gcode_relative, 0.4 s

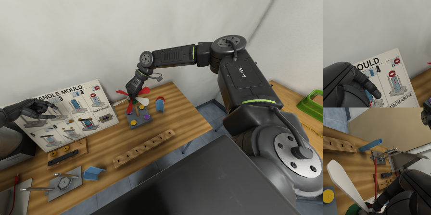R 532 -85 224, 29 18 -94, -52 85 0, 0, tips 12 33 105, 13 47 106, 5 37 55, -8 34 49, -18 34 44. L 536 243 293, -6 -57 -82, -98 21 -7, 16, tips 13 -19 105, 13 -60 106, 5 -36 62, -9 -33 56, -18 -33 50. Base. Head -27 54. Camera 119 -33 655, 52 -27 -81, -46 -89 0

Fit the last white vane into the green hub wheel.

T1 G91 G1 X1.0 Y-0.4 Z-3.9 A0.0 B0.0 C0.4 S0.0
T2 G91 G1 X0.0 Y0.0 Z0.0 A0.0 B0.0 C0.0 S16.1
